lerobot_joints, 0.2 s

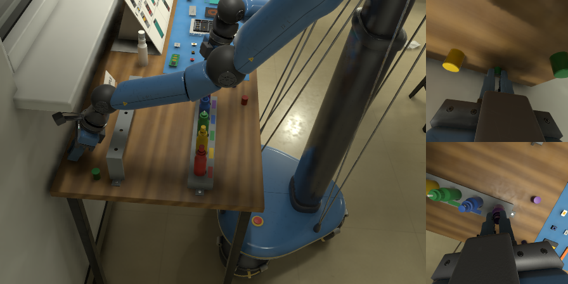R joints -44 -10 121 -4 -96 13, 334 13 140, 23 13 -96, 50 -86 0, 13. L joints 2 29 44 -10 -44 -161, 691 258 21, 49 13 -86, -26 97 0, 13. Torso joints 696. Base. Camera 336 959 891, -3 -67 -74, -100 -4 8
{"right_j1.pos": -44.3, "right_j2.pos": -9.7, "right_j3.pos": 120.7, "right_j4.pos": -3.7, "right_j5.pos": -96.2, "right_j6.pos": 13.1, "right_grip.pos": 14, "left_j1.pos": 1.5, "left_j2.pos": 29.4, "left_j3.pos": 43.6, "left_j4.pos": -9.7, "left_j5.pos": -43.8, "left_j6.pos": -161.3, "left_grip.pos": 13, "t1.pos": 696.0, "forward.pos": 0.0, "left.pos": 0.0, "turn_left.pos": 0.0}

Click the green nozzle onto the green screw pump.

{"right_j1.pos": -44.2, "right_j2.pos": -9.5, "right_j3.pos": 120.9, "right_j4.pos": -3.7, "right_j5.pos": -97.0, "right_j6.pos": 13.0, "right_grip.pos": 0, "left_j1.pos": 1.5, "left_j2.pos": 29.3, "left_j3.pos": 43.8, "left_j4.pos": -9.6, "left_j5.pos": -44.0, "left_j6.pos": -161.4, "left_grip.pos": 0, "t1.pos": 695.6, "forward.pos": -0.1, "left.pos": 0.0, "turn_left.pos": 0.0}
